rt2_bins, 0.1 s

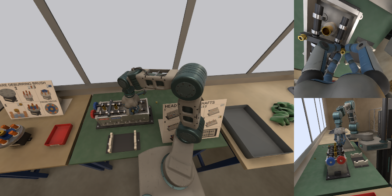R 410 214 177, -1 0 -100, -92 40 1, 23, tips 0 -21 157, 21 0 157, 0 21 157, -21 0 158. Base. Head -6 49. Camera 18 155 744, 66 -7 -75, -10 -99 0

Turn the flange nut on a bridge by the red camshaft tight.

0 128 128 128 127 128 171 218 128 128 128 128 128 128 128 128 128 128 128 128 128 128 128 128 128
